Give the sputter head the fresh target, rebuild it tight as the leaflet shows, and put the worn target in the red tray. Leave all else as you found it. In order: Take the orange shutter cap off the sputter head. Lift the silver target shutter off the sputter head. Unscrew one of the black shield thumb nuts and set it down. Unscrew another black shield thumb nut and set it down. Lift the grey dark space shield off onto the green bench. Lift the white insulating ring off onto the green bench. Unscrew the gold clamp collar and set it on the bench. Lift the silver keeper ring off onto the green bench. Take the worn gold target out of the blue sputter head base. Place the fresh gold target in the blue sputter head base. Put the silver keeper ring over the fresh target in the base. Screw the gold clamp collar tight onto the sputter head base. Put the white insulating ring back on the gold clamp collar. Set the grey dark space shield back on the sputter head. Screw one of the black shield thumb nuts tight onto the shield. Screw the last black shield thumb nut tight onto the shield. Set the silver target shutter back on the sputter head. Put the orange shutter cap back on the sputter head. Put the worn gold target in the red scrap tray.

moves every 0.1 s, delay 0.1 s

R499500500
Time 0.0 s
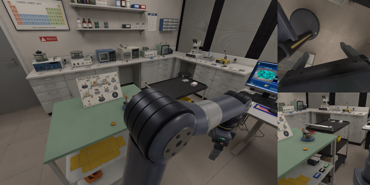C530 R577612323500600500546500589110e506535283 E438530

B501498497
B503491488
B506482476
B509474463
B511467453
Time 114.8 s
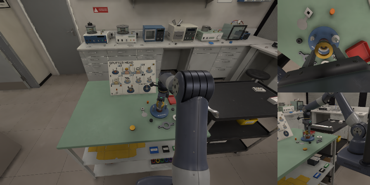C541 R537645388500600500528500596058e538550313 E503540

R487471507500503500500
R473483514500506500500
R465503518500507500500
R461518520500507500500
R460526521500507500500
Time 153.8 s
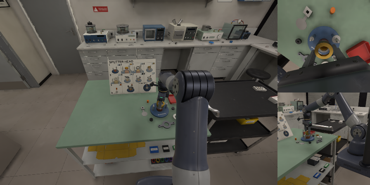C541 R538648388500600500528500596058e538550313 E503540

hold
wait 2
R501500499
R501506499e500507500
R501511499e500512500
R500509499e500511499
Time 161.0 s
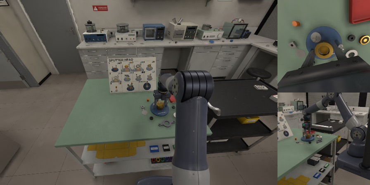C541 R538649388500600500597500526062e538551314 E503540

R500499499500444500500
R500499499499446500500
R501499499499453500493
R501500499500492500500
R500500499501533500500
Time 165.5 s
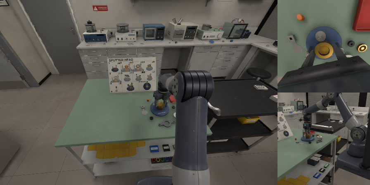C541 R537649388500600500589500546062e538551314 E502540

R501499499500445500500
R501499499500452500493
R501499499500491500500
R500499499500532500500
R500499499500551500500
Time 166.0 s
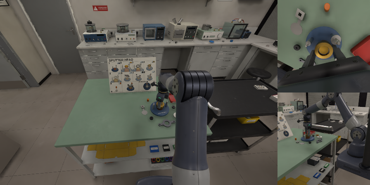C541 R538649388500600500551500586059e538551314 E503540

R500499499500555500495
R500499499500556500500
R500499499500555500500
R500499499500556500500
R500499498500554500500
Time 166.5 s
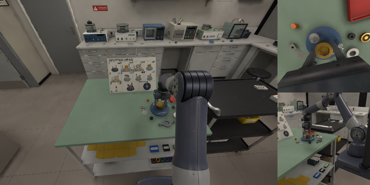C541 R538649388499600500600501499059e538551314 E503540

R500499498500554499500
R500499499500547499510
R500499499500509500503
R500499499500467500500
R500500498500449500500
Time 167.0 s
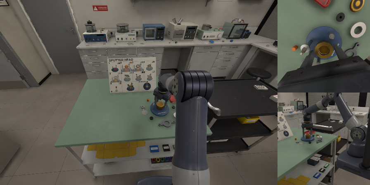C541 R538649388499600500585501447063e538551314 E503540

R500500498500445500500
R501499499500445500500
R501499499500446500500
R501499499500444500500
R500499499500445499500
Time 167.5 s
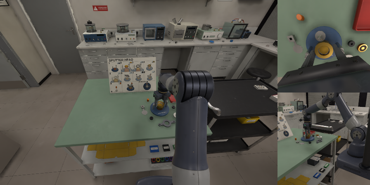C541 R538649388499600500589501545062e538551314 E503540

R500499499500445499500
R500499499500452500493
R501499499500492500500
R501500499500533500500
R500500499500551500500
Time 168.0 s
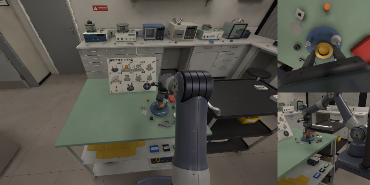C541 R538649388500600500551500586058e538551314 E502540

R500500499500555500500
R500500499501555500496
R500500499501555500500
R500500498500555500500
R500499498500554500500
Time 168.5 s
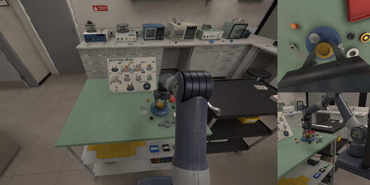C541 R538649388500600500600500499058e538551314 E503540

R500499499501554500500
R500499499501548500510
R500499499500509500504
R500499499500468501500
R500500499500448501500
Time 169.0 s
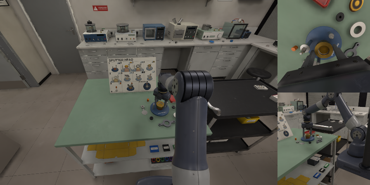C541 R537649388500600500584500446062e538551314 E503540

R501499499500445500500
R501499499500445500500
R500499499500446500500
R500500499500445500500
R500500499500445500500
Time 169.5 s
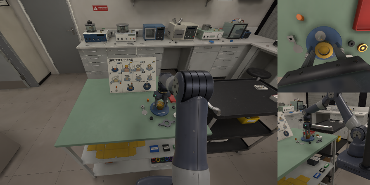C541 R537649388499600500589500546062e538551314 E502540

R501499499500446500500
R501499499500453500493
R501499499500492500500
R500499499500532500500
R500499499500552500500
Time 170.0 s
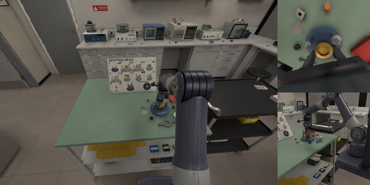C541 R538649388499600500551500586059e538551314 E503540

R500499499500555500500
R500499499500555500495
R500499499500555500500
R500499499500556500500
R500499499500556500500
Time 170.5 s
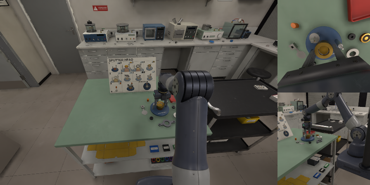C541 R538649388500600500600500499059e538551314 E503540

R500499499500554500500
R500499499500547500510
R500499499500509499503
R500499499500467499500
R500499499500449500500
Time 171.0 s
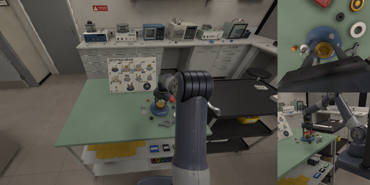C541 R537649388500600500585500447062e538551314 E502540

R501499499500446500500
R501500499500445500500
R501500499500444500500
R500499499499444500500
R500499499499445500500
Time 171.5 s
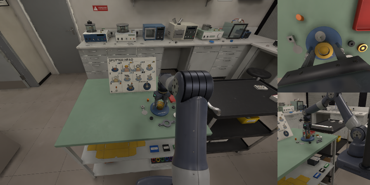C541 R538649388500600500589500546062e538551314 E503540

R500499499500446500500
R501499499500452500493
R501499499500491500500
R500500499500532500500
R500500499500552500500
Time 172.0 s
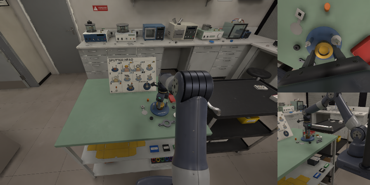C541 R538649388500600500551500586059e538551314 E503540

R500500499501556500495
R500500498501554500500
R500500498500555500500
R500500498500555500500
R500500498500556500500
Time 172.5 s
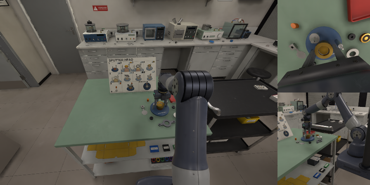C541 R538649388500600500600500500059e538551314 E503540

R500500498500556500500
R500500498500551500500
R500500498500532500500
R499500498500511500500
hold
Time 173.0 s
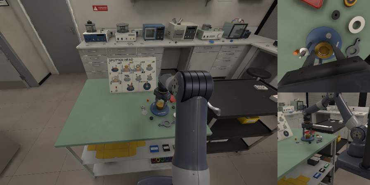C541 R538649388500600500569500428058e538551314 E503540

hold
R500499499500500500500
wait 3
R500499499500476500510
R499499498500453500503
R499500498500445500500
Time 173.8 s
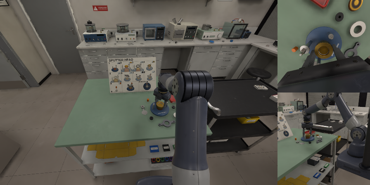C541 R538649388500600500584500446063e538551314 E503540

R500500499499446500500
R501499500499445500500
R501499499500445500500
R501499499500446500500
R500499499500446500500
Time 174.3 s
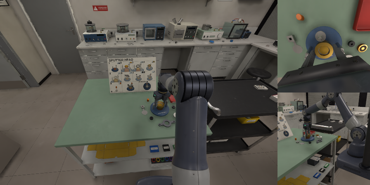C541 R537649388500600500589500546061e538551314 E503540

R500500499500445500500
R500499499500452500493
R501499499500491500500
R500499499500533500500
R500499499500552500500
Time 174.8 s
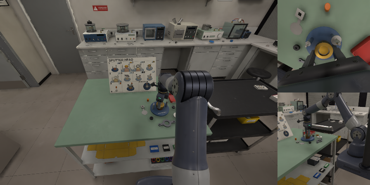C541 R537649388500600500551500586059e538551314 E503540

R500499498500554500495
R500499498500556500500
R500499498501555500500
R500499498501555500500
R500499498500556500500
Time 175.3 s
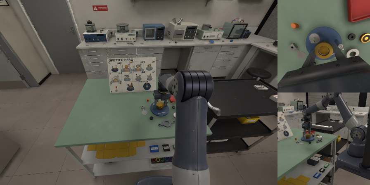C541 R538649388500600501600500499059e538551314 E502540

R500499498500554500500
R500499498500547500510
R499499498500512500503
R500499499500474500500
R501499499500456500500
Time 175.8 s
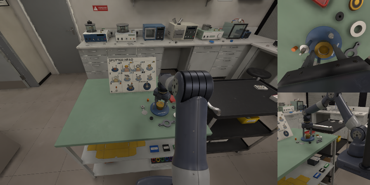C541 R537649388500600500583500444062e538551314 E503540

R501500499499453500500
R500499499499453500500
R500499499500453500500
R500499499500453501500
R501500499500453500500
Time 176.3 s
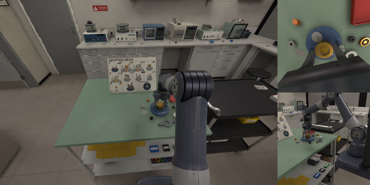C541 R537649388500600500596500529062e538551314 E503540

R501500499500453500500
R500499499500459500493
R500499499500487500500
R500499499500517500500
R500499499500531500500
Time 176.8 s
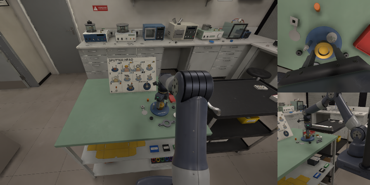C541 R538649388500600500566500575058e538551314 E502540

R500499499500534500495
R500499499500531500500
R500499499500529500500
R500499499501527500500
R500499499501526500500
